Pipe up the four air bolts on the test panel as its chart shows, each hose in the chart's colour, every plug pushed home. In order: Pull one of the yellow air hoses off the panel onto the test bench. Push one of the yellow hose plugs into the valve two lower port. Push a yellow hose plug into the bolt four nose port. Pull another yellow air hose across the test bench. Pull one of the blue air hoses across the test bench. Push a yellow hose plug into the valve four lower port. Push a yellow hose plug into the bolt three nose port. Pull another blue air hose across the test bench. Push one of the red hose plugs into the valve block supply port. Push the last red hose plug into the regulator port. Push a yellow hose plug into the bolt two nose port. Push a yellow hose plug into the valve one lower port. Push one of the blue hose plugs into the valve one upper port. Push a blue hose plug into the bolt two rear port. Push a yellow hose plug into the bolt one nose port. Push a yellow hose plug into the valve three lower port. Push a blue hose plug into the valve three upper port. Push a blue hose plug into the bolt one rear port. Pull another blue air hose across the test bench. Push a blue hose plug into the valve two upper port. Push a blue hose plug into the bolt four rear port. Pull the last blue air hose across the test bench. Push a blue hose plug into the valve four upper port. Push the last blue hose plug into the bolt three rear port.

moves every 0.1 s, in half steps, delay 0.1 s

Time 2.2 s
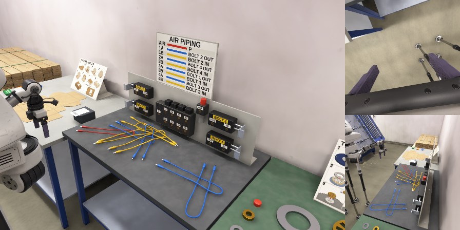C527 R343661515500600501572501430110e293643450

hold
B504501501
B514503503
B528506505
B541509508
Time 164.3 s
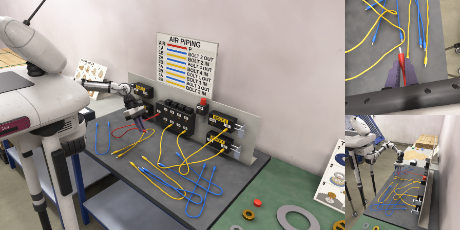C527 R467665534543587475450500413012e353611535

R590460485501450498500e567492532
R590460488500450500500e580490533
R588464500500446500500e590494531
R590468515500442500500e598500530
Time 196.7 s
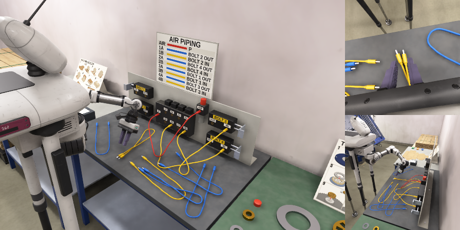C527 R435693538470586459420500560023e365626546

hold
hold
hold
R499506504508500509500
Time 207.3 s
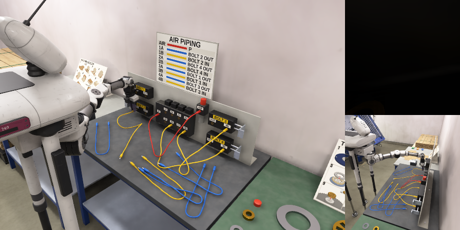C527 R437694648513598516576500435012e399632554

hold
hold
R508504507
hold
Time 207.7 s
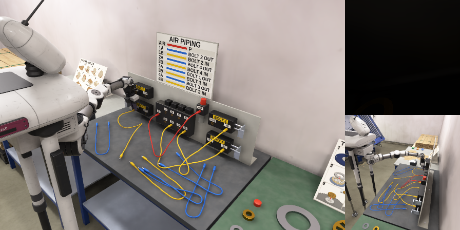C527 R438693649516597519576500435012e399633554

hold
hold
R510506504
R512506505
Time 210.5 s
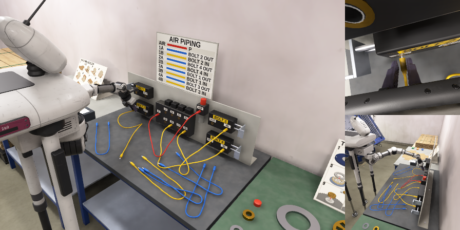C527 R438693650532587538576501435019e375627550

hold
R497500503
hold
hold
R500500506
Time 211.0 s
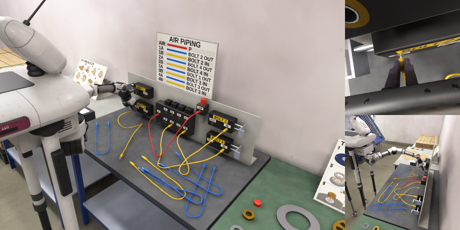C527 R438694650532587538575500434012e375628550

R502500510
R507500514
R510500519503498500500
R513500522
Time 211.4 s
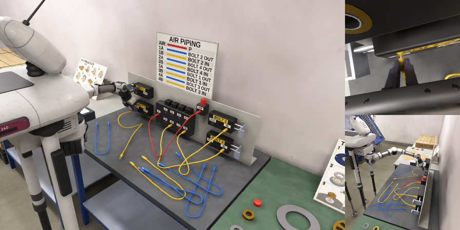C527 R438694650532588536575500434012e377628550

R513500522
hold
hold
R505498512
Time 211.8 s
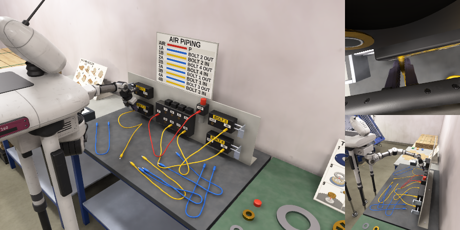C527 R439694651531588536575500434012e379629551

R501498508
R497498503
R494498500
hold
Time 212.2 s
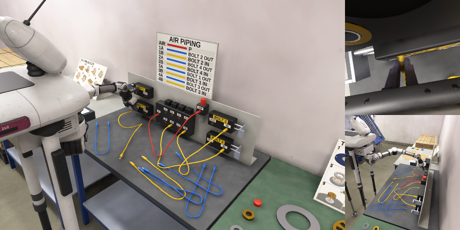C527 R439694651532587538575500434012e377629551

hold
R497498503
R500498506
R504498511
R508498515
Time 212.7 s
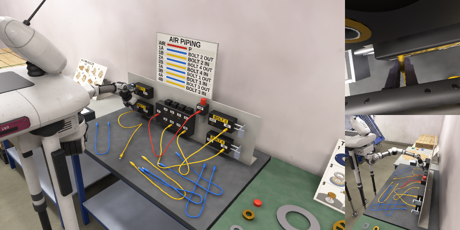C527 R439694651532587537575500434012e377629551

R510498519
R511498520
hold
hold
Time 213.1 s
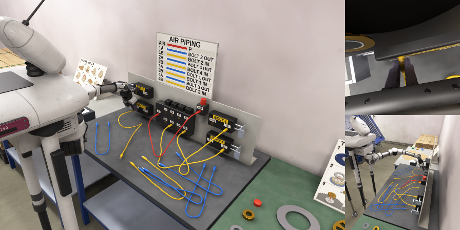C527 R439694651531588535575500434012e379630551

R507498517
R505498512
R501498508
R499498504
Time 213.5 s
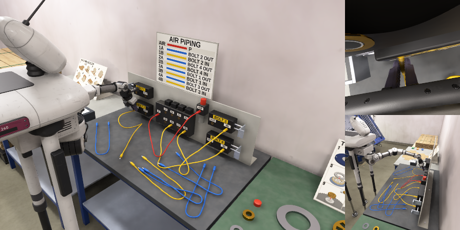C527 R439694651531588536575500434012e379630551

hold
R499498504
hold
hold
R499498504503498500512
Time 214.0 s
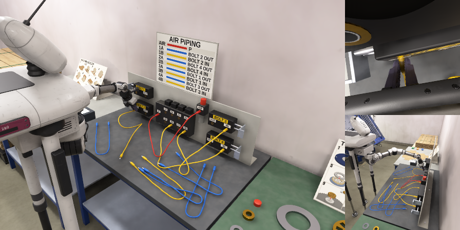C527 R439694651532587537575500434012e377629551

hold
hold
R499498502500500500500
hold
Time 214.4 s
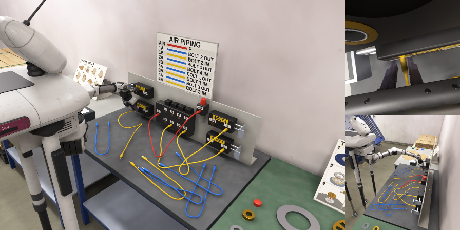C527 R439693652532587538576501435024e377629551

hold
R498496499
R494488495
R489474485
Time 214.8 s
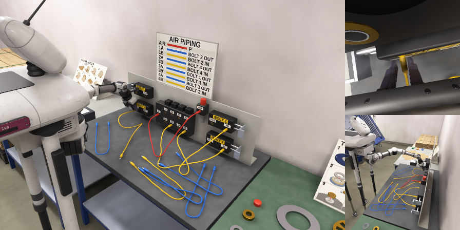C527 R439693651532587538576501435024e377629551

R484458476500504500500e469462484
R477454456500512500500e450456475
R475460431500526500500e428466467
R477470411498540499500e416480459
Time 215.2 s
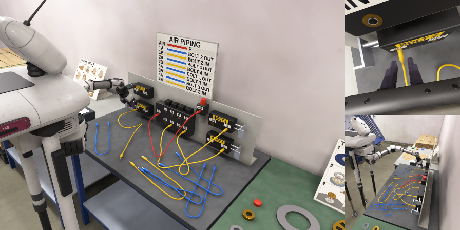C527 R435684644534587537571502430024e370622547

R485480399498554499500e422496461
R499486398497566500500
R515492407497574500500
R524498412498576499500e481534497
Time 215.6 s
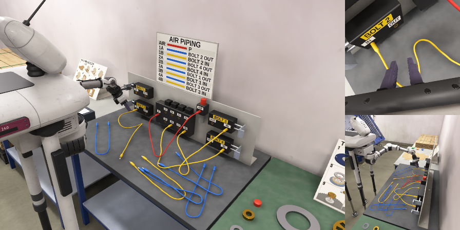C527 R433680623545587519537501407024e353620539

R522500411498578499500e492526501
R516498403497578500500e495528503
R508498393497578500500e490520496
R502498391498578499500e491516498
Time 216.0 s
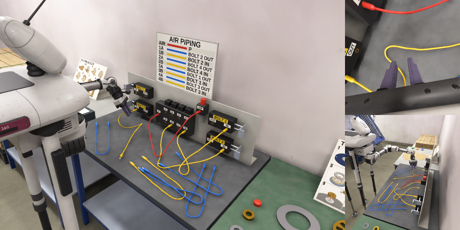C527 R437680602548587491481501402024e350626538

R501498389497578500500e496512499
R501506389497576500500e500514503
R501520389497576500500e500520503
R500530391497578500500e505522507
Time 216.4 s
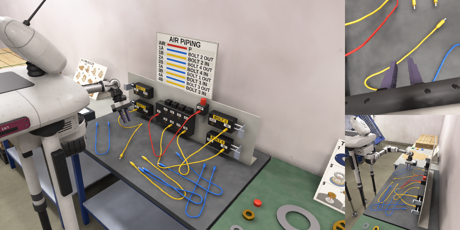C527 R437681579535587467431500427024e348629538

R500532391497578500500e512520511
R500526391497576500500e516512512
R500522391497576500500e516510512
R499522401498566499500e515510510
